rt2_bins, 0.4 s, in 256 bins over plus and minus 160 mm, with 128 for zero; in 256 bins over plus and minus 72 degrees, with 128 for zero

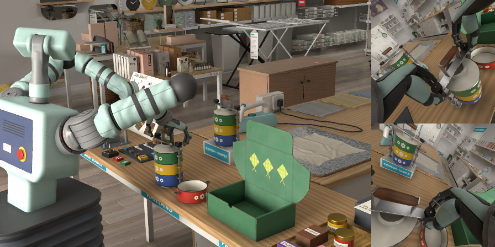R 503 -172 185, 12 17 -98, 80 -60 0, 31, tips 12 17 104, 18 62 105, 3 61 105. L 529 -30 184, -12 -17 -98, -84 54 1, 31, tips 13 -17 105, 18 -61 105, 3 -61 105. Base. Camera -775 -1477 812, 68 67 -29, 69 -72 -4

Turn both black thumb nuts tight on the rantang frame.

0 128 127 127 127 129 199 158 128 129 128 128 127 128 128 128 128 128 127 128 128 128 199 160 127 126 128 128 128 128 128 129 128 128 128 128
